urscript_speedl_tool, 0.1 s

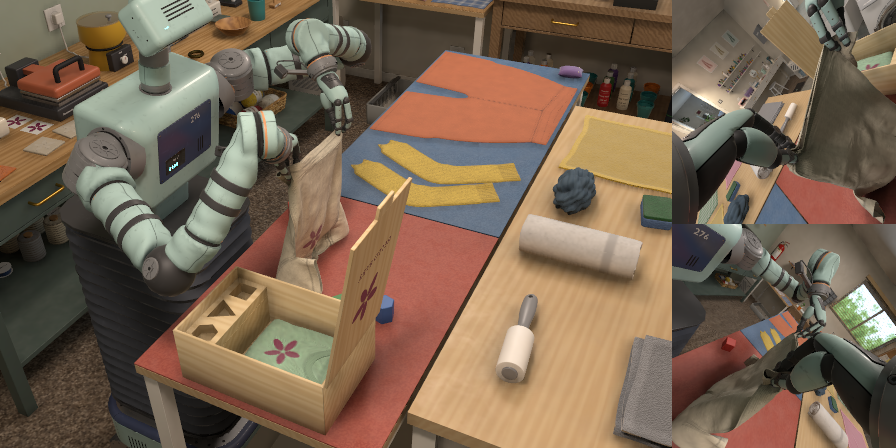R -107 716 1171, 8 98 20, 34 -22 91, 0, tips 12 34 105, 19 39 105, 3 39 106. L -13 721 1349, 10 99 -14, -56 17 81, 0, tips 12 -33 105, 18 -44 106, 3 -41 104. Base. Camera 1004, -2 58 81, 100 3 0

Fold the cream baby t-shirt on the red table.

speedl(in_tool([-0.034, 0.039, 0.059, 0.09, -0.10, -0.03]), a=5) # right
rq_move(254) # right
set_thumb([0.000, 0.000, 0.000]) # right
set_index([0.000, 0.000, 0.000]) # right
set_middle([0.000, 0.000, 0.000]) # right
speedl(in_tool([-0.068, 0.014, 0.051, -0.05, -0.02, -0.07]), a=5) # left
rq_move(255) # left
set_thumb([0.000, 0.000, 0.000]) # left
set_index([0.000, 0.000, 0.000]) # left
set_middle([0.000, 0.000, 0.000]) # left
set_base([0.000, 0.000, 0.00])
